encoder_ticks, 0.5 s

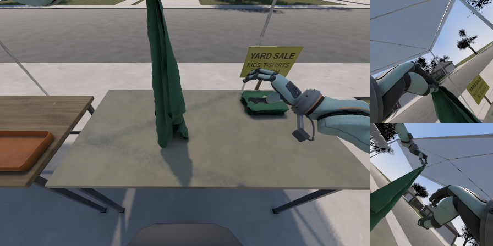R joints 22 81 -11 129 62 -4 26, 468 -189 361, 59 61 -54, 37 39 84, 47, tips 13 10 105, 18 69 105, 4 69 105. L joints 157 69 -135 107 137 13 4, 546 74 563, 52 -60 -61, -57 28 -77, 0, tips 11 -34 105, 18 -41 105, 3 -42 106. Torso joints 260. Base. Head 0 41. Camera 132 -1 586, 67 0 -74, 0 -100 0
2298,2975,1921,3521,2751,2000,2347,47,13,10,105,18,69,105,4,69,105,3831,2829,517,3268,3612,2200,2097,0,11,-34,105,18,-41,105,3,-42,106,260,0,0,2048,2047,2518

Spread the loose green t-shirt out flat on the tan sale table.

2298,2973,1917,3520,2749,2001,2345,47,13,10,105,17,69,105,3,70,105,3806,2842,551,3270,3689,2188,2008,0,19,-72,81,14,-17,90,4,-27,97,262,0,0,2048,2047,2518
